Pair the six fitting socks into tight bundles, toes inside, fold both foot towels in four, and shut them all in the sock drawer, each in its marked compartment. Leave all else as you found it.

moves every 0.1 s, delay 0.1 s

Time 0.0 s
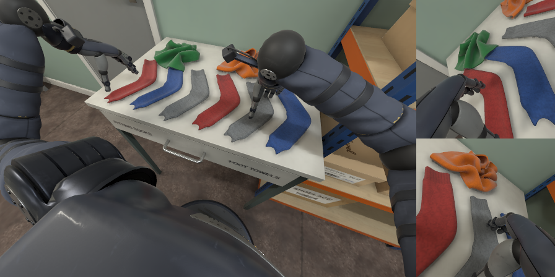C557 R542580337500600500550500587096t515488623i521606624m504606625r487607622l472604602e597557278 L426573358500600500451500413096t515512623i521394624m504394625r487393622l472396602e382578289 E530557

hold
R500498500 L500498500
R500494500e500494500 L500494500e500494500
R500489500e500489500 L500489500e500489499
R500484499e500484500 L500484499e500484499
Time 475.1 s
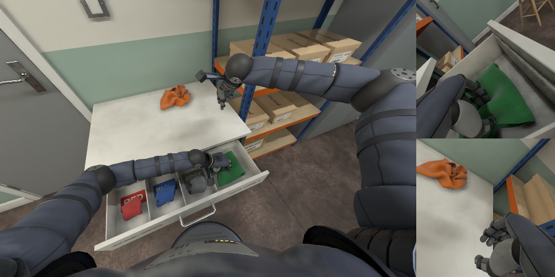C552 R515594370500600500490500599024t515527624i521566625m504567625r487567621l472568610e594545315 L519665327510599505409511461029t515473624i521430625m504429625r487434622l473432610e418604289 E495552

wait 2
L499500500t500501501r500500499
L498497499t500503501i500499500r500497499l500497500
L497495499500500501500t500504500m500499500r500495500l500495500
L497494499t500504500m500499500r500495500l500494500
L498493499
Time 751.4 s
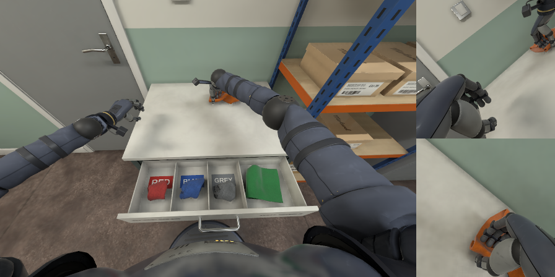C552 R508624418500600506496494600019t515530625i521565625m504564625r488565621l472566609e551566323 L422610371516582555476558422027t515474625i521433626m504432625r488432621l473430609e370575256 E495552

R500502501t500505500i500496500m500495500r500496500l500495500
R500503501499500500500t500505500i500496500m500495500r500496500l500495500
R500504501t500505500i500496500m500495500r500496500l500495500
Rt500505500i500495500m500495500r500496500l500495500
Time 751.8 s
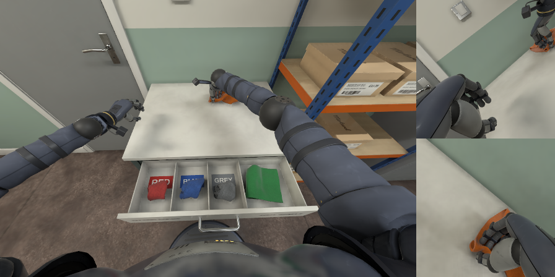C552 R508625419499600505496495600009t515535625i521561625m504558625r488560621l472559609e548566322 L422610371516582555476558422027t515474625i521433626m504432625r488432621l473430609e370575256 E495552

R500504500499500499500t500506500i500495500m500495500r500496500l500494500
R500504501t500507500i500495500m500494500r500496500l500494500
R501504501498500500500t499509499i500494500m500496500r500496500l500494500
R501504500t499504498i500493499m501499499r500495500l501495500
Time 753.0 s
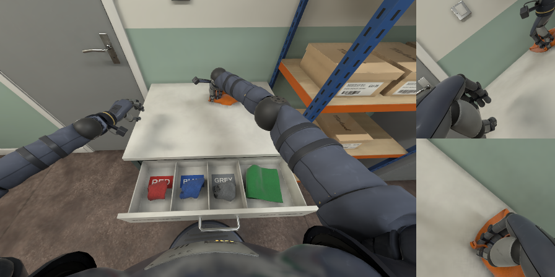C552 R508624419500600504496496600000t517541625i523556626m505552626r488547622l473549609e545566322 L422610371516582555476558422027t515474625i521433626m504432625r488432621l473430609e370575256 E495552

R500503500
R500497498
R500490497501500500500
R501485497
R501482496
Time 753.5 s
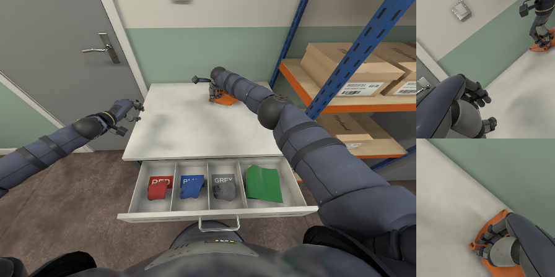C552 R508621418500600505496495600000t517542625i523556626m505552626r488547622l473549609e551564323 L422610371516582555476558422027t515474625i521433626m504432625r488432621l473430609e370575255 E495552

R499481496501500500500
R499481496
R500481495
R501480495501500500500
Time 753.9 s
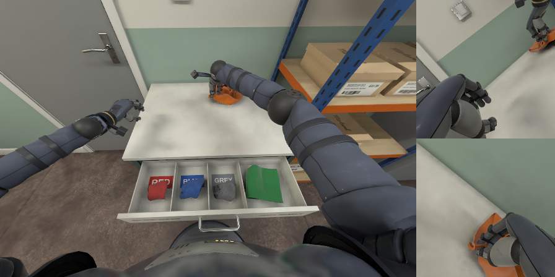C552 R507613417500600506496494600000t517542625i523556626m505552626r488547622l473549609e556560324 L422610371516582555476558422027t515474625i521433626m504432625r488432621l473430609e370575256 E495552

R499479495
R499479494501500500500
R498478493501500500500e509486501
R498478493501500500500
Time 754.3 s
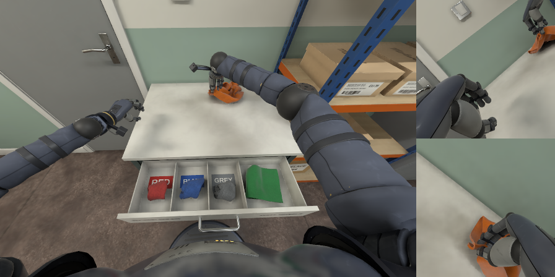C552 R507604414500600508496492600000t517542625i523556626m505553626r488547622l473549609e561556324 L422610371516582555476558422027t515474625i521433626m504432625r488432621l473430609e370575256 E495552

R497477492501500500500
R497477491501500500500
R497477491502500500500
R496477491
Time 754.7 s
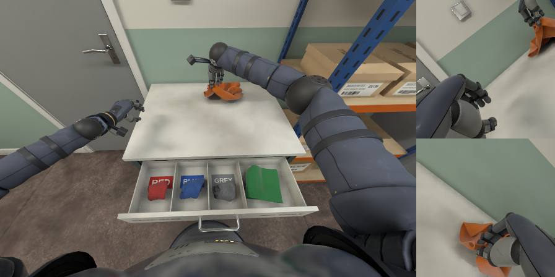C552 R506595411500600510496490599000t517542625i523556626m505553626r488547622l473549609e564551324 L422610371516582555476558422027t515474625i521433626m504432625r488432621l473430609e370575256 E495552

R496477491501500500500
R495477490501500500500
R495478489501500500500e505486498
R495478489501500500500
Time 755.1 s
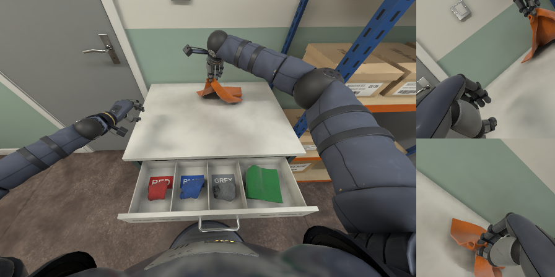C552 R504585407500599512496488599000t517542625i523556626m505553626r488547622l473549609e566546323 L422610371516582555476558422027t515474625i521433626m504432625r488432621l473430609e370575256 E495552

R495479489501500500500
R495479489
R495480489
R495480489
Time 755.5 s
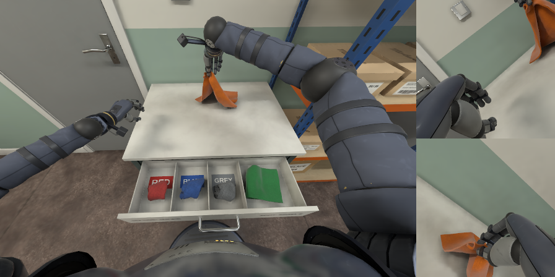C552 R502575402500599514496486599000t517542625i523556626m505553626r488547622l473549609e567541323 L422610371516582555476558422027t515474625i521433626m504432625r488432621l473430609e370575256 E495552

R494481488
R493481487
R493482487
R494482488
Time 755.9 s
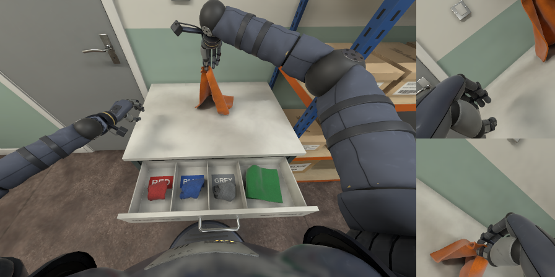C552 R499567397500599513496487599000t517542625i523556626m505553626r488547622l473549609e567537322 L422610371516582555476558422027t515474625i521433626m504432625r488432621l473430609e370575256 E495552

R494483488e499487497
R493484487
R493485487
R493486488
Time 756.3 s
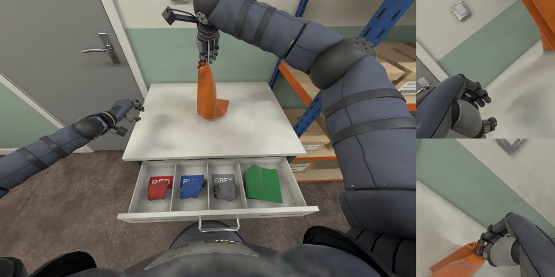C552 R496559391500599514496486599000t517542625i523556626m505553626r488547622l473549609e566532321 L422610371516582555476558422027t515474625i521433626m504432625r488432621l473430609e370575256 E495552

R494486489
R494487488
R494488488
R494489490
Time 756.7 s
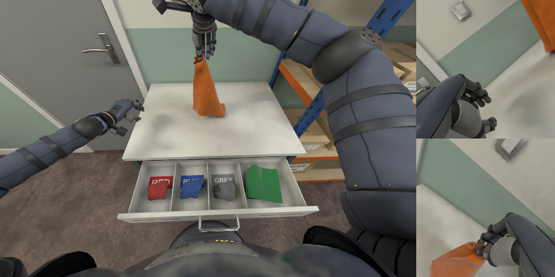C552 R493554386500599513496487599000t517542625i523556626m505553626r488547622l473549609e565529320 L422610371516582555476558422027t515474625i521433626m504432625r488432621l473430609e370575256 E495552

R497493494
R499498498
hold
hold
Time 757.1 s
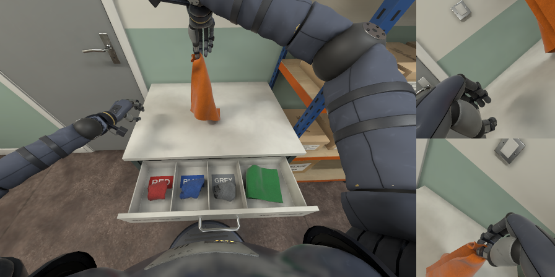C552 R492552384500599513496487599000t517542625i523556626m505553626r488547622l473549609e565528320 L422610371516582555476558422027t515474625i521433626m504432625r488432621l473430609e370575256 E495552

hold
hold
hold
hold
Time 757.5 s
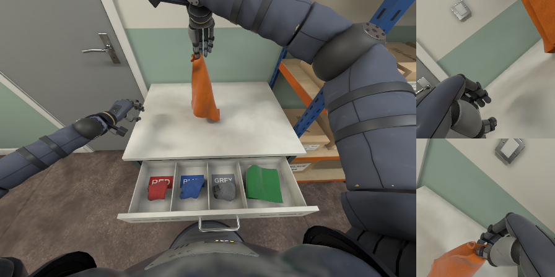C552 R492552384500599513496487599000t517542625i523556626m505553626r488547622l473549609e565528320 L422610371516582555476558422027t515474625i521433626m504432625r488432621l473430609e370575256 E495552

hold
hold
hold
hold
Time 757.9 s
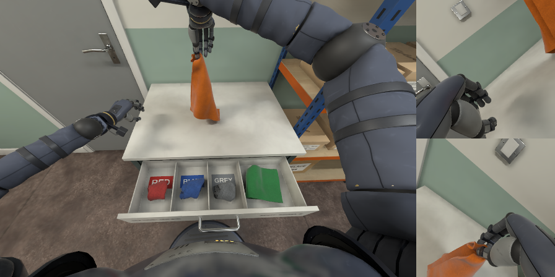C552 R492552384500599513496487599000t517542625i523556626m505553626r488547622l473549609e564528320 L422610371516582555476558422027t515474625i521433626m504432625r488432621l473430609e370575256 E495552

hold
hold
hold
hold
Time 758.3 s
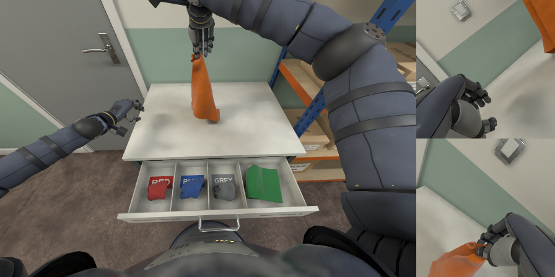C552 R492552384500599513496487599000t517542625i523556626m505553626r488547622l473549609e565528320 L422610371516582555476558422027t515474625i521433626m504432625r488432621l473430609e370575256 E495552

R501498500 L502497501497500497500t500505500i500495500m500495500r500495500l500495500
R501497500 L503493501495499494500
R501497500 L504491502494499494500
R501497499 L505492502493499494500t500501500
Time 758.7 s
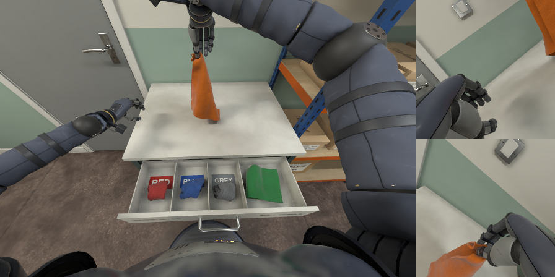C552 R492551384500599513496487599000t517542625i523556626m505553626r488547622l473549609e565528320 L423608371521583551480555419035t515478625i521428626m504428625r488428621l473426609e370571257 E495552

R501497499 L505492502492499493500
R501497500 L506492502492499492500
R501497500 L507491503492499492500e501487509
R501496500 L508492503491499492500e502486511
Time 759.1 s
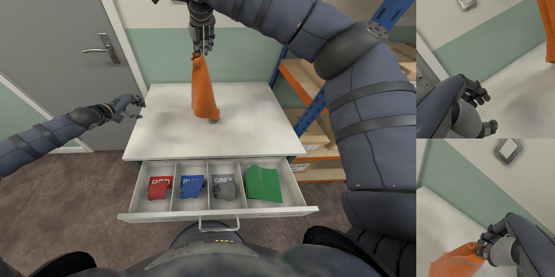C552 R493550384500599513496487599000t517542625i523556626m505553626r488547622l473549609e565527320 L426605372529586542487547413036t515479625i521428626m504427625r488427621l473425609e370566261 E495552

R502496500 L508492503491499491500
R502496500501500500500 L509493503491499491500
R501497500 L509494503491499491500
R501497499 L510496504490499491500
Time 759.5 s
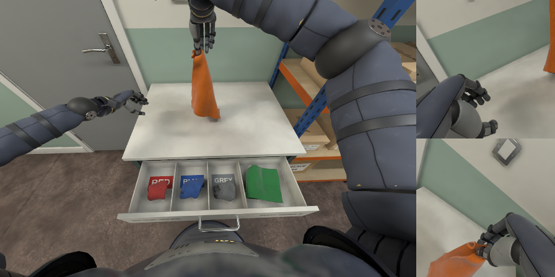C552 R493548384500599514496486599000t517542625i523556626m505553626r488547622l473549609e565527320 L430602373540586530494536407036t515479625i521428626m504427625r488427621l473425609e371563266 E495552

R501497499 L510497504490499491500
R502496500 L511498504491499491500
R502496500 L511499504492499490500
R501496500 L511500504494500488500
